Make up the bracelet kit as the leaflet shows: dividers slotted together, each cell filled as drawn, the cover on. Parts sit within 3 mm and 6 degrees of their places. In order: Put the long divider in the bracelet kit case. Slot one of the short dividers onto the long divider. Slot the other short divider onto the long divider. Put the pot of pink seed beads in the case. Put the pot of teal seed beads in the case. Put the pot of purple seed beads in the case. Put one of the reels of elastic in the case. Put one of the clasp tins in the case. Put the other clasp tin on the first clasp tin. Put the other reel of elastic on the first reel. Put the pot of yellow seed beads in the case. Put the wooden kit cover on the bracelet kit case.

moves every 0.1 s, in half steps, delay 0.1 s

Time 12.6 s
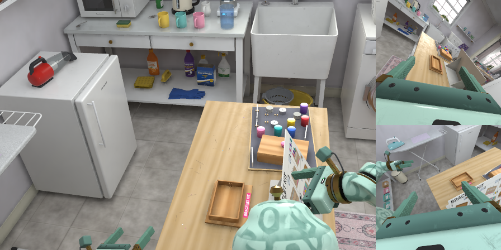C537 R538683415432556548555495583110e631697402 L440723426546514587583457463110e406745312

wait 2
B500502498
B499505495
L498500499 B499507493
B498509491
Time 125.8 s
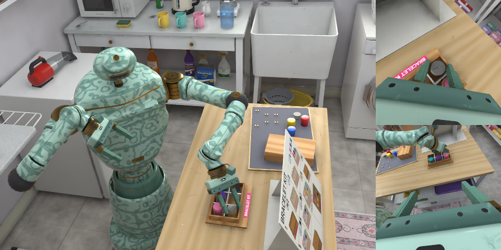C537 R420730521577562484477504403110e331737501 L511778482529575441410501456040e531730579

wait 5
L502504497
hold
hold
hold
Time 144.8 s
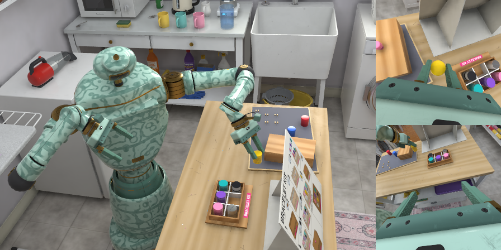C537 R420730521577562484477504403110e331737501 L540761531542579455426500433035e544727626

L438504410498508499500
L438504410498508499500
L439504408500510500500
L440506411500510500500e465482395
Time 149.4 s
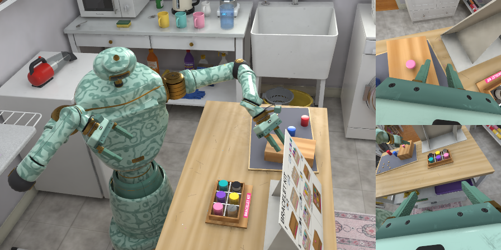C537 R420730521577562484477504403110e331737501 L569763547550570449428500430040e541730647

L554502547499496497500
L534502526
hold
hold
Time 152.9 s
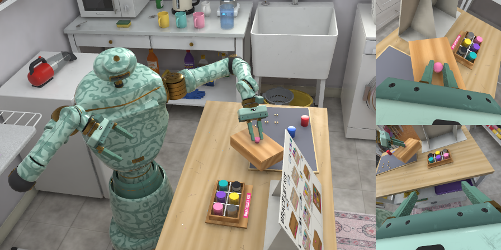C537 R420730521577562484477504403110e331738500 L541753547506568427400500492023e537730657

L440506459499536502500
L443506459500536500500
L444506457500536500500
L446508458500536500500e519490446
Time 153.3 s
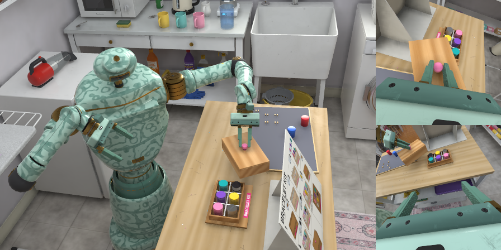C537 R420730521577562484477504403110e331737500 L529753539488568428401500516023e540729649

L447508456500536500500e517484438
L448504457500534500500
L449506455500534500500
L452508455499534502500
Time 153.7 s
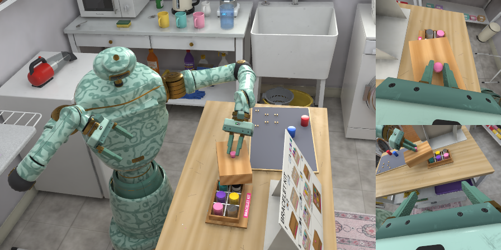C537 R420730521577562484477504403110e331737501 L515754530468568434410500544023e543728636

L456508459499532502500
L474504476500520500500
hold
hold
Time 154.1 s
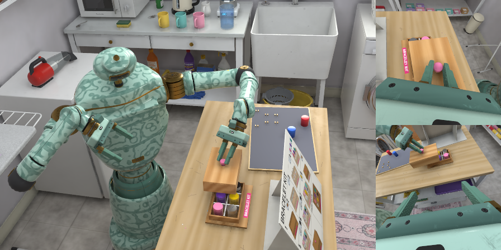C537 R420730521577562484477504403110e331737501 L505755522455568442422500562023e545728624

hold
hold
hold
L508504465
L511502432
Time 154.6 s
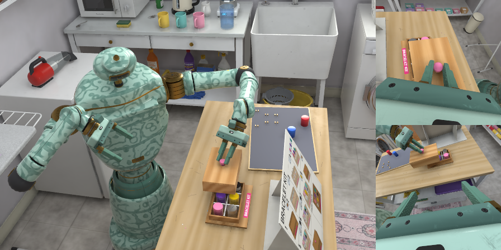C537 R420730521577562484477504403110e331737501 L505755522454568443422500563023e545728624

L509504415502500501500
L509504415
L508514424
L508526438
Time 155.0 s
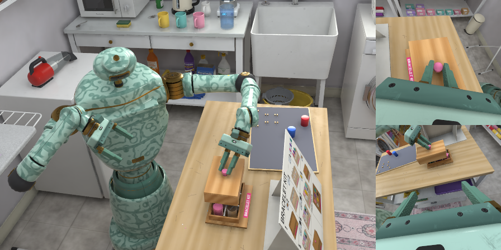C537 R420730521577562484477504403110e331737501 L506755506454568444422499563023e543727609

L508538461
L506538485
L505526498
L504510500
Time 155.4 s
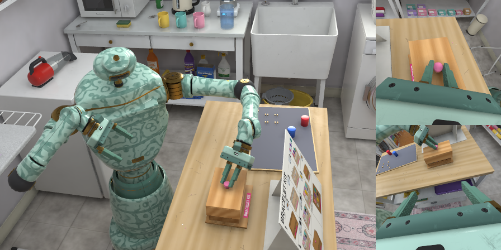C537 R420730521577562484477504403110e331737501 L507761498454568443422500563023e541730601

hold
L504504498
hold
L504508498
L504512498
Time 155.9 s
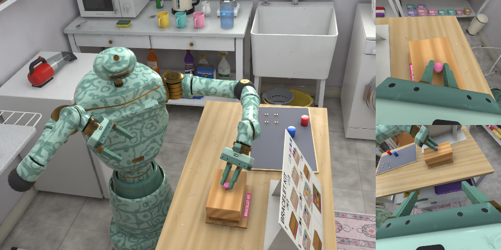C537 R420730521577562484477504403110e331737501 L507762498454568443422500563023e541731601

L505514498e499490497
L505514498
L505514498
L504516498
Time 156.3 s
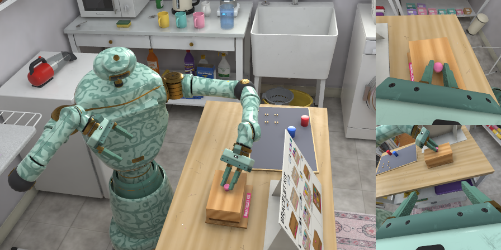C537 R420730521577562484477504403110e331737501 L507764498454568443422500563023e541731601

L504516498
L504514498
L505514498
L505514498
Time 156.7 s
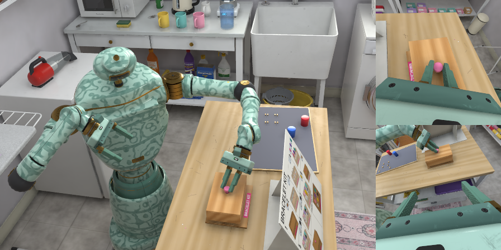C537 R420730521577562484477504403110e331737501 L507767498454568443422500563023e541732601

L505516498
L504514498
L504510498
hold
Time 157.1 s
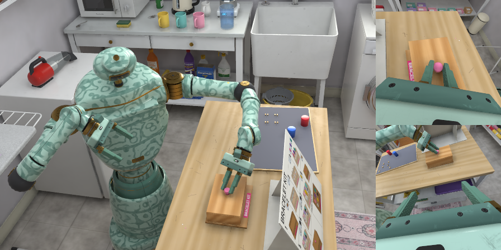C537 R420730521577562484477504403110e331737501 L507769498454568443422500563023e541733601

hold
R506502497 L505504498500500500500
hold
hold
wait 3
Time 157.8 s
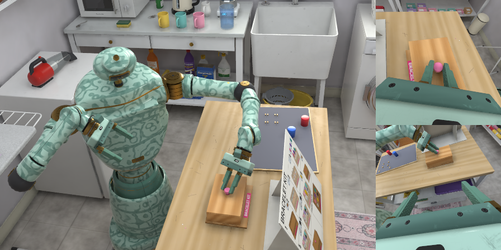C537 R420730521577562484477504403110e331737501 L507769498454568442422500563023e541733601

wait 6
L505504498500500500510
L505504498500500500505
hold
hold
hold
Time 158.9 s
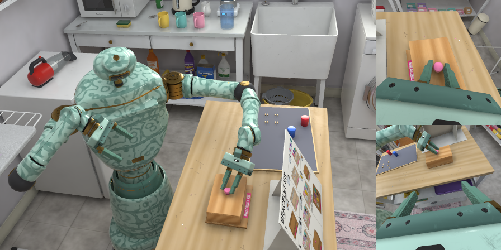C537 R420730521577562484477504403110e331737501 L507769498454568442422500562028e542733602

hold
L503478499502500501500
L504452500503500499540
L516440516503500499540
L531442534500500500540
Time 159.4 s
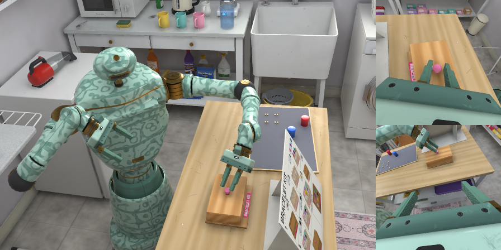C537 R420730521577562484477504403110e331737501 L507764498454568443422500562030e542731602

L548458550
L555478561
L558488565
L556492564
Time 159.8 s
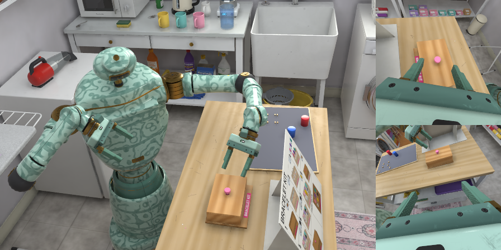C537 R420730521577562484477504403110e331737501 L514754507455568443422500562070e544727612

L548494553
L539496541
L522500522
hold
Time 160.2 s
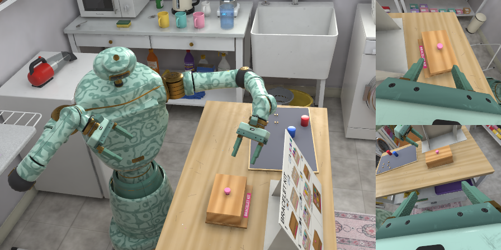C537 R420730521577562484477504403110e331737501 L525751520455568442422500562070e545727622

hold
L504504498502500501500
L505504498
hold
